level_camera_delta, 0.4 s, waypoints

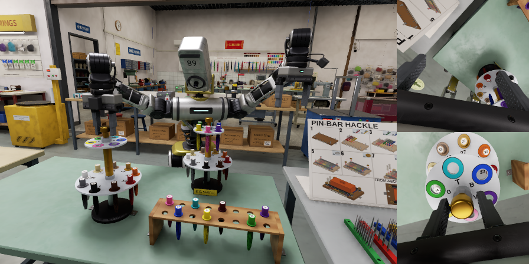R -296 181 660, 0 100 0, 97 0 -23, 44. L 328 85 740, 0 100 0, -92 0 -39, 110. Base. Camera 477, 1 26 97, 100 -2 0

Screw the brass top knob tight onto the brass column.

R500500501500390500500
